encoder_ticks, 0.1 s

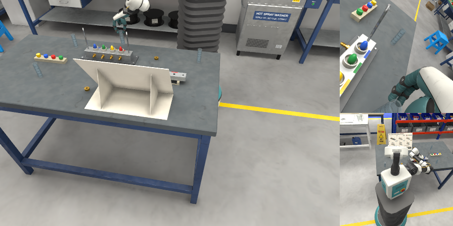R joints -5 59 97 25 -107 116, 305 -615 984, 0 -1 -100, -41 -91 1, 18, tips 15 31 124, 24 64 125, 6 64 125, -10 42 56, -22 42 51. Torso joints 448. Base. Camera 1728 -549 1663, -69 12 -71, 17 99 1
1993,2718,3157,2335,827,3367,18,15,31,124,24,64,125,6,64,125,-10,42,56,-22,42,51,448,0,0,2048

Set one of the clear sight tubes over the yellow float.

2067,2689,3124,2270,860,3216,4,16,44,120,23,57,124,6,59,123,-11,42,56,-22,42,51,448,0,0,2048
